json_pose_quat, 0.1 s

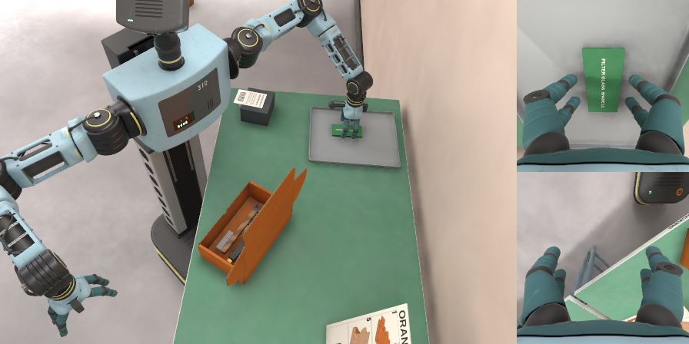R 329 -518 242, 0 0 -100, 0 100 0, 112, tips 19 -66 131, 19 66 131, -19 66 131, -19 -66 131. L 309 537 34, 0 0 -100, -67 74 0, 69, tips 19 43 131, 19 -43 131, -19 -43 131, -19 43 131. Base. Camera 826 -413 1220, -42 39 -82, 69 73 0
{"right": {"position": [0.329, -0.518, 0.242], "rotation": [0.000, 0.000, -1.000, 0.001], "gripper": 0.112, "thumb": [0.019, -0.066, 0.131], "index": [0.019, 0.066, 0.131], "middle": [-0.019, 0.066, 0.131], "ring": [-0.019, -0.066, 0.131]}, "left": {"position": [0.309, 0.537, 0.034], "rotation": [0.001, 0.359, -0.933, 0.000], "gripper": 0.069, "thumb": [0.019, 0.043, 0.131], "index": [0.019, -0.043, 0.131], "middle": [-0.019, -0.043, 0.131], "ring": [-0.019, 0.043, 0.131]}, "base": [0.000, 0.000, 0.000]}

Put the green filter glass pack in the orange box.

{"right": {"thumb": [0.019, -0.065, 0.131]}, "left": {"position": [0.308, 0.537, 0.017], "rotation": [0.000, 0.359, -0.933, 0.000], "gripper": 0.066, "thumb": [0.019, 0.040, 0.131], "index": [0.019, -0.039, 0.131], "middle": [-0.019, -0.039, 0.131], "ring": [-0.019, 0.039, 0.131]}}
